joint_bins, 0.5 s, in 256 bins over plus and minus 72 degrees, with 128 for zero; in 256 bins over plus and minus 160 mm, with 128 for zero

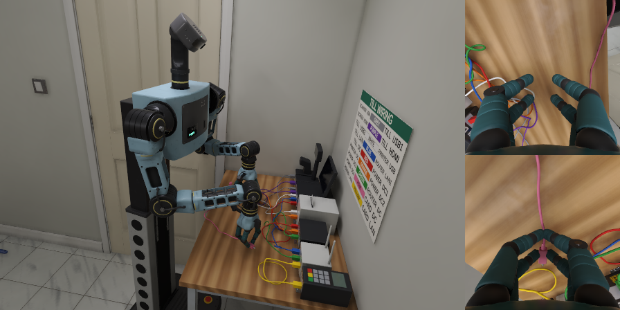R joints 1 -4 -28 98 -3 -100 -38, 370 -58 45, 0 1 -100, 41 91 0, 0, tips 19 -3 131, 19 7 132, -19 12 130, -19 -11 130. L joints -22 15 -15 132 8 -107 12, 277 193 94, 0 0 -100, -99 16 0, 27, tips 19 22 131, 19 -21 131, -19 -22 131, -19 21 131. Torso joints 871. Base. Camera 593 -903 798, -31 86 -41, 93 36 6

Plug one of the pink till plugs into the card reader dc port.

151 142 138 114 149 126 86 0 128 128 128 128 128 128 128 128 128 128 128 128 128 128 128 128 128 128 128 63 128 128 128 128 128 128 128 128 128 128 128 128 128 128 128 128
